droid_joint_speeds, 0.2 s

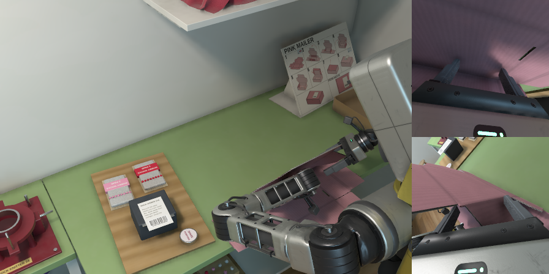R joints 78 75 -98 124 -78 25 -12, 408 -152 137, 35 72 -60, 76 -59 -27, 101. L joints 64 16 -94 102 -147 86 -88, 444 4 18, 51 2 -86, -3 100 0, 90. Torso joints 407. Base. Camera -254 689 1060, 67 -40 -63, -52 -85 -2

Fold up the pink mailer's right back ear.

[0.03, -0.10, 0.04, -0.09, -0.17, -0.07, 0.11, 0.09, 0.00, 0.00, 0.00, -0.01, 0.00, -0.01, -0.01, 0.18, 0.000, 0.000, 0.000, 0.00]
